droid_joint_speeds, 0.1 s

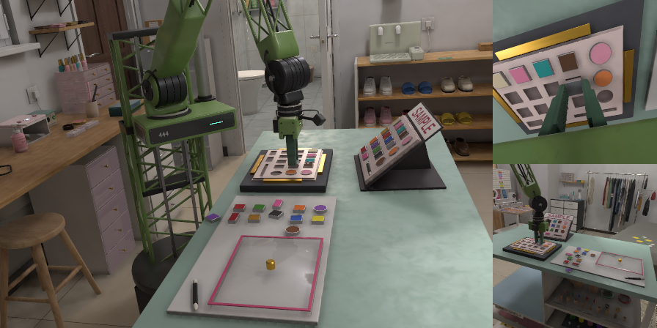R joints -11 40 116 0 24 -40, 754 130 37, 0 0 -100, 78 -63 0, 25. Torso joints 648. Base. Camera 1817 -479 495, -86 38 -34, 43 90 -10

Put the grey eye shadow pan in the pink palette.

[0.00, 0.03, 0.00, 0.00, -0.03, 0.00, 1.00, 0.000, 0.000, 0.000, 0.00]
